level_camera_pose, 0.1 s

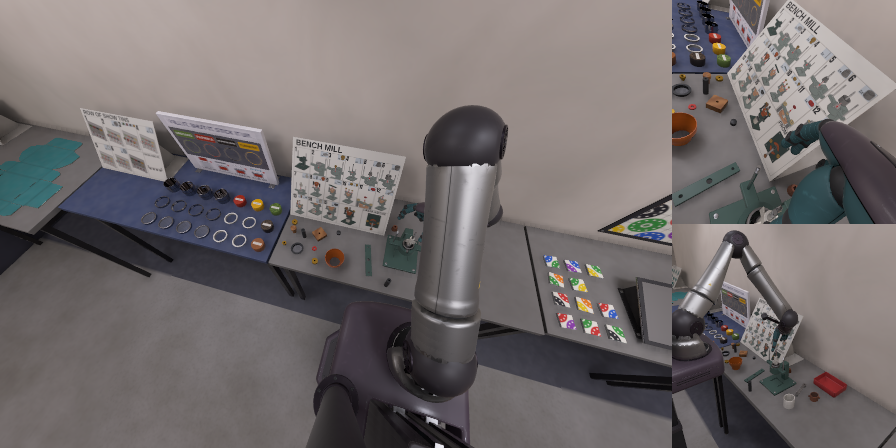R 262 671 395, -26 96 -12, -51 -4 86, 89, tips 15 -5 124, 23 99 125, 7 99 125, -10 40 66, -22 39 60. Base. Camera 1716, 0 85 52, 100 0 0
R565668349474596488449496586089t500500500i500500500m500500500r500500500l500500500 B500500500

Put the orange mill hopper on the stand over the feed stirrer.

R550674347482598492449498586089t500499500r499501499
